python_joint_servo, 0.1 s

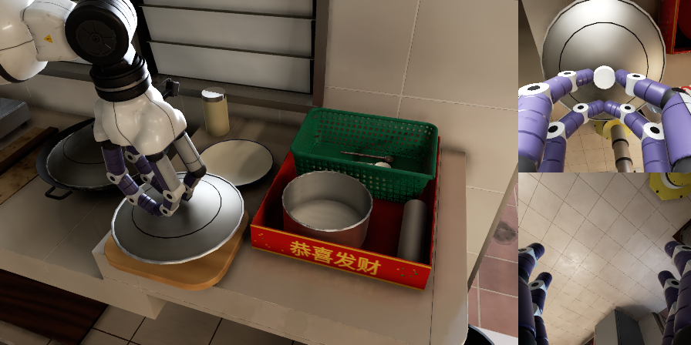R joints 13 130 -3 96 -50 97 93, 448 -754 1239, 0 1 -100, 0 100 1, 202, tips 29 -117 235, 29 116 235, -29 116 235, -29 -116 235. L joints 15 111 -10 109 -71 85 -32, 502 758 1020, 8 2 -100, 69 -72 4, 32, tips 29 28 234, 29 -29 235, -29 -10 228, -29 9 228. Torso joints 555. Camera 502 117 1553, 23 75 -62, 95 -32 -4
right.servo_j([0.235, 2.263, -0.058, 1.681, -0.868, 1.685, 1.619])
right.gripper.move(0.202)
right.move_thumb(0.029, -0.117, 0.235)
right.move_index(0.029, 0.116, 0.235)
right.move_middle(-0.029, 0.116, 0.235)
right.move_ring(-0.029, -0.116, 0.235)
left.servo_j([0.256, 1.934, -0.168, 1.902, -1.245, 1.481, -0.553])
left.gripper.move(0.032)
left.move_thumb(0.029, 0.028, 0.234)
left.move_index(0.029, -0.029, 0.235)
left.move_middle(-0.029, -0.010, 0.228)
left.move_ring(-0.029, 0.009, 0.228)
torso.move(0.555)

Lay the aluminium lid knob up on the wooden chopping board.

right.servo_j([0.232, 2.266, -0.057, 1.680, -0.869, 1.686, 1.618])
left.servo_j([0.273, 1.920, -0.231, 1.929, -1.281, 1.451, -0.542])
left.gripper.move(0.017)
left.move_thumb(0.029, -0.003, 0.222)
left.move_index(0.029, 0.014, 0.215)
left.move_middle(-0.029, 0.013, 0.217)
left.move_ring(-0.029, -0.013, 0.217)
